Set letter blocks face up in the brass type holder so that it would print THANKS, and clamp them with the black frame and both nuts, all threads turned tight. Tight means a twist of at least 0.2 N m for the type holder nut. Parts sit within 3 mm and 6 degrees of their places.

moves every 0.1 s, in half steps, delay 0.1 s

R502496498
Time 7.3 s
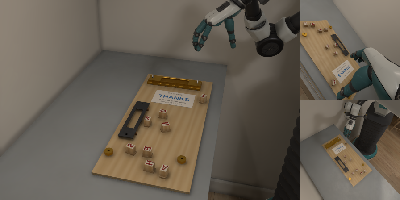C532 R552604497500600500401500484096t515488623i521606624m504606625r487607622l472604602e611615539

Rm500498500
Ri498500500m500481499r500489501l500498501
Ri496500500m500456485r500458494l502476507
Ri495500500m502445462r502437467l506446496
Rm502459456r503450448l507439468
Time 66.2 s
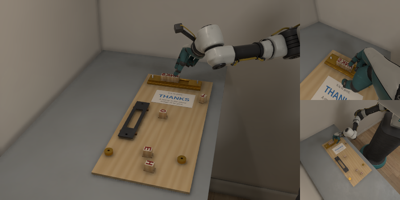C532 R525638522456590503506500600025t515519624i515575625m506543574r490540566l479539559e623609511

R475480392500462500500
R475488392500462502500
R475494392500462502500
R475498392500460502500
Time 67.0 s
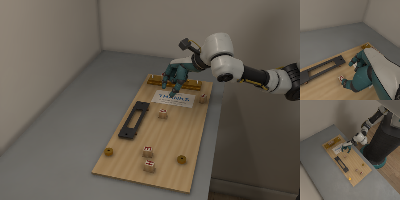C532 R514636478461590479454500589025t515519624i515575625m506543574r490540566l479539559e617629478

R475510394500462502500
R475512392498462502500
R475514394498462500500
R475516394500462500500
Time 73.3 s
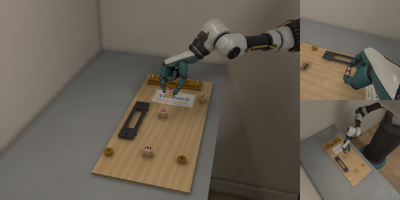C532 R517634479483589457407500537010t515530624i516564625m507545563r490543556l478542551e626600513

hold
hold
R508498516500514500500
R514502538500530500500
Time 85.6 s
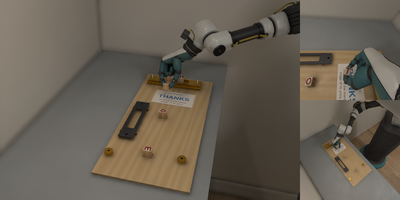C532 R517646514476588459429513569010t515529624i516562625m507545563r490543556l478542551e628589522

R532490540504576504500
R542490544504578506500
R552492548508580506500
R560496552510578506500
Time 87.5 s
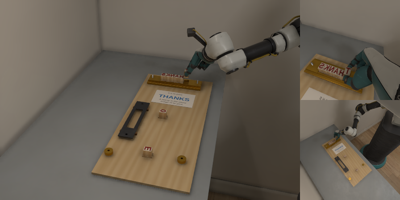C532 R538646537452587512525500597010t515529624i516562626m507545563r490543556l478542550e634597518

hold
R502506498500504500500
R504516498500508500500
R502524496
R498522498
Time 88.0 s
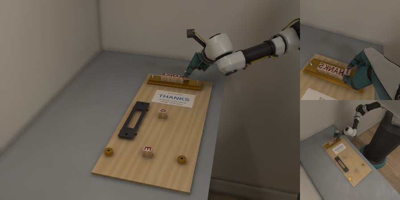C532 R538649537452587514528500596010t515529624i516562626m507545563r490543556l478542550e634602514

R498520498
R498514498
R500512498
R500510498
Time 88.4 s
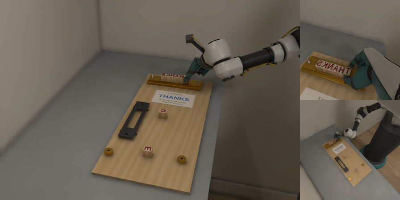C532 R538653537452587514528500596010t515529624i516562626m507545563r490543556l478542550e634605511

R500506498
hold
hold
R500496498
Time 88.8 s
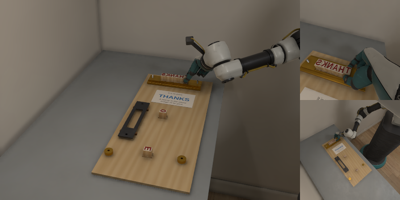C532 R538654537452587514528500596010t516530624i515563626m507545563r490543556l478542550e634606510

R500492498
hold
R500496498
R500500498
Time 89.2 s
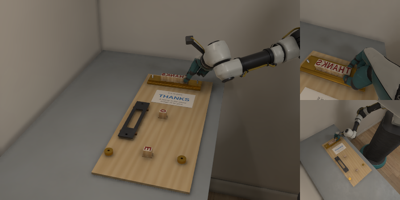C532 R538654537452587514528500596010t515529624i515563626m507545563r490543556l478542550e634605511

R500504498
hold
hold
hold
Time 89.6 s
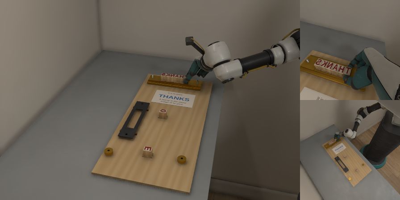C532 R538654537452587514528500596010t515529624i515563626m507545563r490543556l478542550e634606510

Rt501505499i501493498
Rt501500500i500499500
Rt500498500i500502500
Rt500496500i500504500
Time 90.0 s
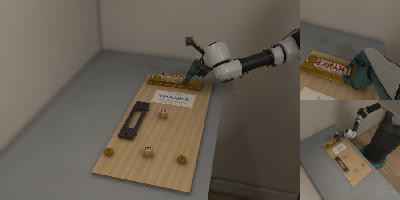C532 R538654537452587514528500596012t515528624i515564626m507545563r490543556l478542550e634606510

Rt500490500i500512499m500500502r500499502l500499501
Rt500478500i500522499m500498506r500496504l501498505
Rt500483500m500498507r500499505l500499504
Rt500490500i500510500m499499507r500499503l501498504
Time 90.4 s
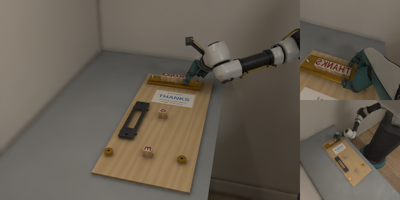C532 R538654537452587514528500596039t515510624i515584625m507543568r490540559l478540554e634606510

Rm499500505r500501505l501499504
Rm500500504l501499504
Rm500500502
Rm500500501r500500502l500500502
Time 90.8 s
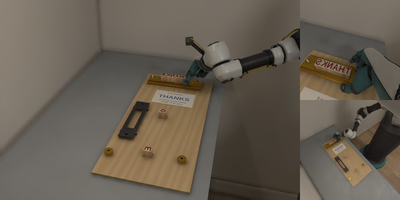C532 R538654537452587514528500596043t515507624i515586625m506543574r490541565l479539559e634606510

hold
Rr500499501
R500492498r500499501
R500484498
R494472490500494500500
R480462474500482498500
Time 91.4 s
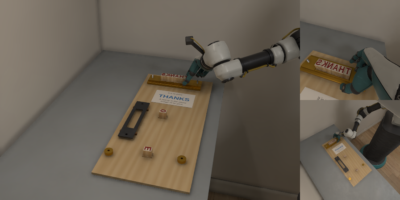C532 R538653537452587514528500596043t515507624i515586625m506543574r490540566l479539560e634604512

R462464454500464496500
R442470432500448494500
R431478418500436492500
R423484411500430490500
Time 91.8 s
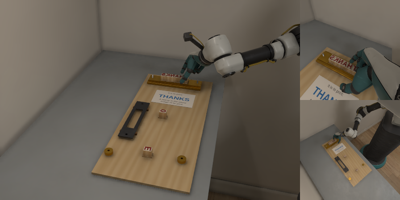C532 R529647526453588501501500600043t515507624i515586625m506543574r490540566l479539560e631605511

R423492409502428490500
R423496409502428492500
R423500409504430494500
R421502409504430494500
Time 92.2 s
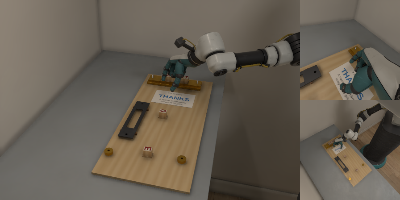C532 R514646508464591481454500589043t515507624i515586625m506543574r490540566l479539560e622611501

R421506407506428494500
R421508407506428494500
R425512409506432496500
R431516414506438496500
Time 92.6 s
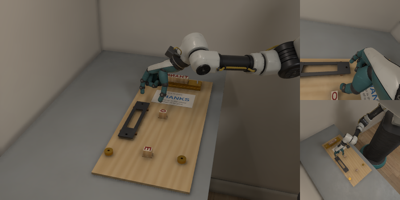C532 R498648490481594471418500557043t515507624i515586625m506543574r490540566l479539560e607613487

R444520430506450498500
R464520452504464500500
R482516474502480500500
R496508490
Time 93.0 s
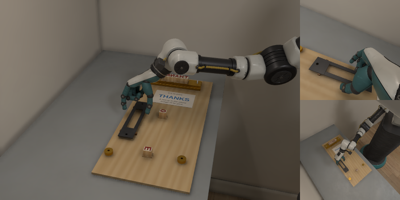C532 R488652477492595470404500528043t515507624i515586625m506543574r490540566l479539560e596610477

hold
hold
hold
R502496498
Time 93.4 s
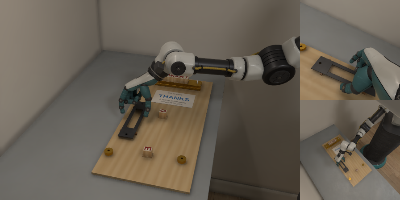C532 R488653477492595470404500526043t515507624i515586625m506543574r490540566l479539560e596610477

hold
hold
R504496500
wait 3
R504510498
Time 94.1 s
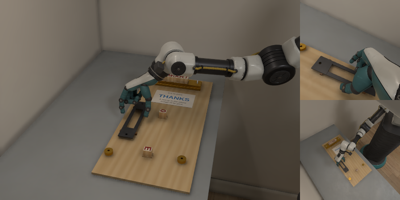C532 R488653477492595470404500526043t515507624i515586625m506543574r490540566l479539560e596610477

R504524498
R504526498
R502516498
R502506498
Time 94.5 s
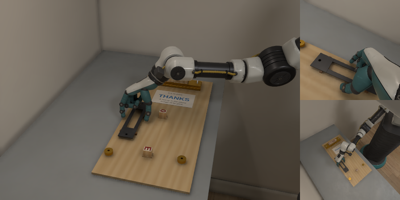C532 R488658477492595470404500526043t515507624i515586625m506543574r490540566l479539560e596611476

hold
hold
Rt500506500i500494500
R502496498t500512500i500488500
Ri500488500
